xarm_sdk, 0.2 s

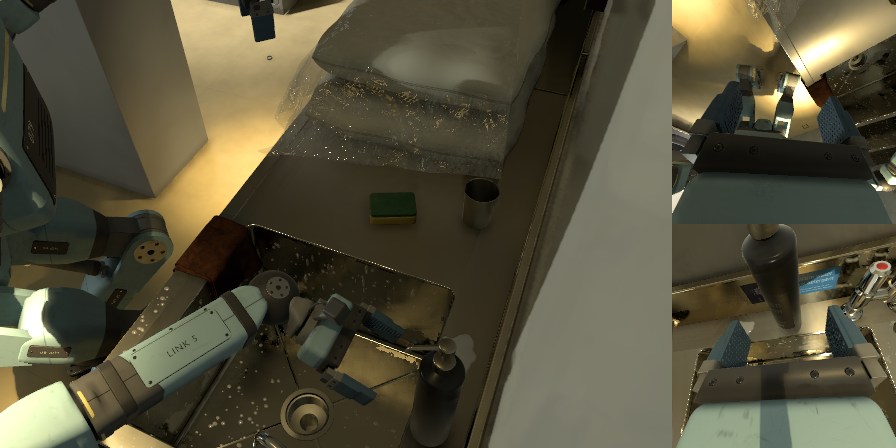R 560 -692 434, 65 -66 -38, -72 -70 0, 94. L 588 -46 622, 0 0 -100, 0 -100 0, 94. Camera 400 -1028 1144, 21 63 -75, 94 -35 -4
right.set_servo_cartesian([560.1, -692.3, 433.8, 180.0, -67.9, -45.7])
right.set_gripper_position(850)
left.set_servo_cartesian([588.4, -45.9, 621.9, -180.0, 0.0, 0.1])
left.set_gripper_position(850)

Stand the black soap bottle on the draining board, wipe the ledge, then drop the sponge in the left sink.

right.set_servo_cartesian([564.7, -693.0, 432.2, 180.1, -69.7, -45.1])
left.set_servo_cartesian([588.3, -45.8, 621.9, -180.0, 0.0, 0.1])
